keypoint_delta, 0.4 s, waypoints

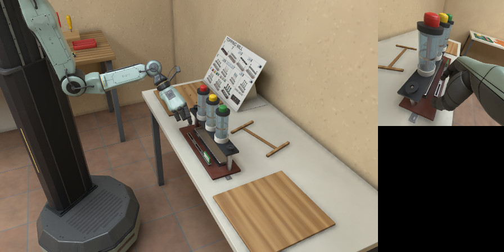R -26 788 1186, 34 93 13, 37 -1 -93, 39, tips 19 16 149, 19 96 150, 8 52 89, -13 49 80. Base. Camera 898, -1 58 82, 100 2 0

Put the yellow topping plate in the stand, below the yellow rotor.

R447494637494501496492502504t500500500i500500500m500500499r500500500
